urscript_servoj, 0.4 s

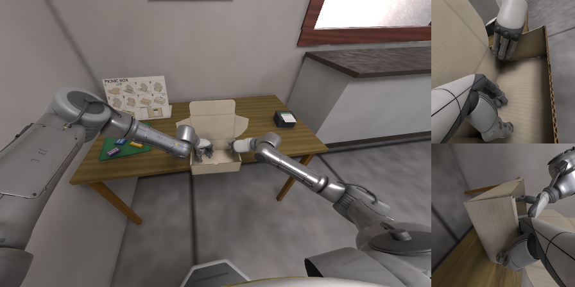R joints 21 46 -33 108 49 -43 -57, 671 -241 844, 69 -7 -72, 9 100 -1, 5, tips 18 47 133, 25 69 134, 7 68 135, -11 68 131. L joints 92 24 -122 87 58 -15 57, 656 -56 821, -6 9 -99, -56 82 10, 39, tips 14 -23 134, 25 -78 135, 6 -79 135, -12 -79 131. Torso joints 743. Base. Head -11 44. Camera 133 -18 1445, 70 -13 -70, -19 -98 0
servoj([0.3743, 0.8038, -0.5841, 1.8921, 0.8610, -0.7428, -0.9939]) # right
rq_move(242) # right
set_thumb([0.018, 0.047, 0.133]) # right
set_index([0.025, 0.069, 0.134]) # right
set_middle([0.007, 0.068, 0.135]) # right
set_ring([-0.011, 0.068, 0.131]) # right
servoj([1.6017, 0.4156, -2.1330, 1.5151, 1.0180, -0.2685, 0.9913]) # left
rq_move(158) # left
set_thumb([0.014, -0.023, 0.134]) # left
set_index([0.025, -0.078, 0.135]) # left
set_middle([0.006, -0.079, 0.135]) # left
set_ring([-0.012, -0.079, 0.131]) # left
set_torso([0.743])
set_base([0.000, 0.000, 0.0000])
set_head([-0.1874, 0.7733])

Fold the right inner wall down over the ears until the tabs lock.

servoj([0.3699, 0.7874, -0.5955, 1.8598, 0.8607, -0.7111, -1.0141]) # right
rq_move(255) # right
set_thumb([0.012, 0.057, 0.129]) # right
set_index([0.024, 0.068, 0.134]) # right
set_middle([0.007, 0.065, 0.134]) # right
set_ring([-0.011, 0.066, 0.130]) # right
servoj([1.6087, 0.3784, -2.1747, 1.4906, 1.0743, -0.2585, 0.9686]) # left
rq_move(138) # left
set_index([0.027, -0.093, 0.137]) # left
set_middle([0.006, -0.080, 0.136]) # left
set_ring([-0.011, -0.078, 0.131]) # left
set_torso([0.742])
set_base([0.000, 0.000, 0.0002])
